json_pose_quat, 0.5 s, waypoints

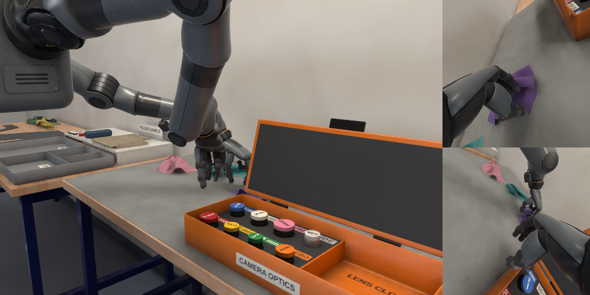R 424 -208 119, -1 0 -100, 87 49 -1, 49, tips 17 14 124, 27 79 125, 6 79 125, -13 40 67. L 650 -106 45, 0 0 -100, -48 88 0, 34, tips 17 -22 124, 26 -71 124, 6 -72 124, -13 -41 67. Camera -159 -885 397, 67 71 -21, 73 -68 0
{"right": {"position": [0.424, -0.208, 0.119], "rotation": [0.002, -0.503, -0.864, 0.002], "gripper": 0.049, "thumb": [0.017, 0.014, 0.124], "index": [0.027, 0.079, 0.125], "middle": [0.006, 0.079, 0.125], "ring": [-0.013, 0.040, 0.067]}, "left": {"position": [0.650, -0.106, 0.045], "rotation": [0.002, 0.249, -0.969, 0.000], "gripper": 0.034, "thumb": [0.017, -0.022, 0.124], "index": [0.026, -0.071, 0.124], "middle": [0.006, -0.072, 0.124], "ring": [-0.013, -0.041, 0.067]}}

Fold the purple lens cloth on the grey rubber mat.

{"right": {"position": [0.424, -0.208, 0.120], "rotation": [0.004, -0.503, -0.864, 0.003], "thumb": [0.016, 0.013, 0.123], "index": [0.027, 0.080, 0.125]}, "left": {"position": [0.650, -0.106, 0.040], "rotation": [0.000, 0.249, -0.968, 0.000], "thumb": [0.017, -0.021, 0.124], "index": [0.026, -0.072, 0.125], "middle": [0.006, -0.072, 0.125]}}
